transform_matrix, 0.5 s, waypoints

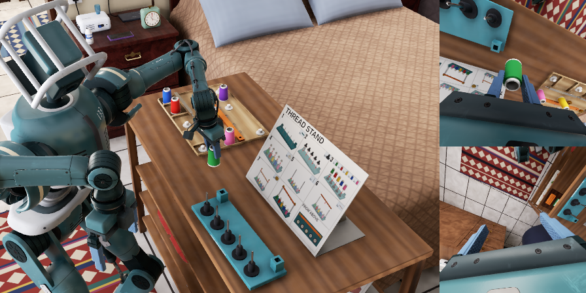R 414 -290 369, 0 0 -100, 0 100 0, 110. L 343 319 180, 8 16 -98, -86 51 1, 35. Base. Camera 953 -899 1220, -35 72 -60, 90 43 0
right matrix: -1.000 0.000 0.000 0.414 0.000 1.000 -0.001 -0.290 0.000 -0.001 -1.000 0.369; gripper: 0.110
left matrix: -0.501 -0.862 0.078 0.343 -0.848 0.506 0.158 0.319 -0.175 0.013 -0.984 0.180; gripper: 0.035
base: 0.000 0.000 0.000

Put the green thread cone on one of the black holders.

right matrix: -1.000 0.000 0.000 0.414 0.000 1.000 0.000 -0.290 0.000 0.000 -1.000 0.369
left matrix: -0.492 -0.867 0.081 0.368 -0.853 0.498 0.152 0.217 -0.172 0.006 -0.985 0.184; gripper: 0.030
